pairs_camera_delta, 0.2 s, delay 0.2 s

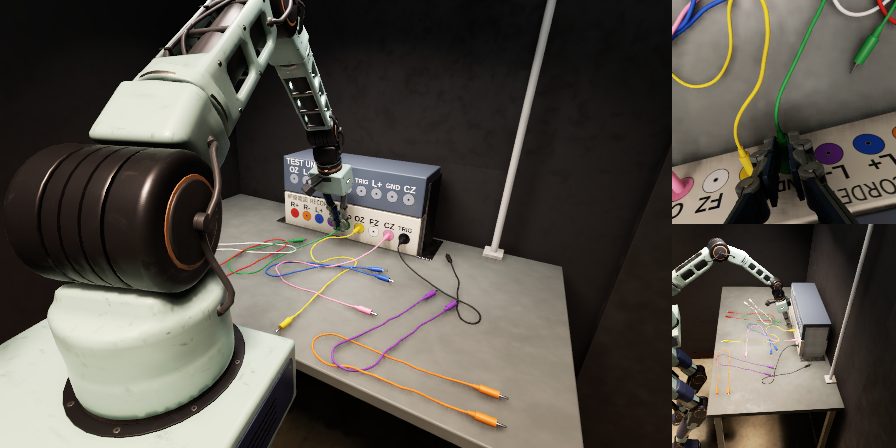R 11 -2 978, 15 76 63, -88 -20 44, 11. Base. Camera 444, 3 -92 -39

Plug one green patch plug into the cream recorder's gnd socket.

position x=+11 y=-9 z=+17 rotation rx=+1.2 ry=+0.3 rz=-0.7 grip=-11
